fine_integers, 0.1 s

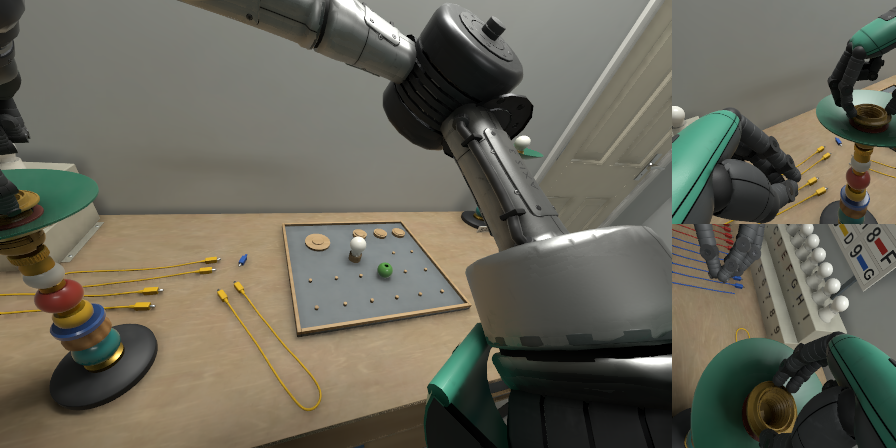R 526 45 323, 2 1 -100, 89 45 2, 41, tips 14 19 124, 24 74 125, 6 76 125, -10 40 66, -22 40 60. L 564 208 317, -23 -57 -79, -73 63 -25, 0, tips 14 -43 123, 21 -52 125, 4 -52 125, -12 -51 122, -28 -53 109. Base. Head -41 24. Camera 173 -61 471, 58 -60 -56, -64 -76 15
52599,4503,32262,16345,26709,308,4112,1407,1869,12437,2351,7384,12535,606,7579,12490,-992,4047,6563,-2155,3952,5967,56441,20808,31672,9854,-24107,6470,0,1384,-4260,12340,2124,-5176,12543,374,-5172,12491,-1235,-5098,12176,-2798,-5312,10941,0,0,0,-7138,4181

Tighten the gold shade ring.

52619,4513,31529,22839,21371,42,3770,1594,2121,12438,2351,7392,12535,556,7352,12575,-996,4064,6560,-2136,3954,5967,56515,20873,31634,9857,-24101,6473,0,1502,-4525,12292,2153,-4976,12461,368,-5187,12485,-1239,-5191,12182,-2792,-5308,10942,-8,-4,-3,-7130,4179
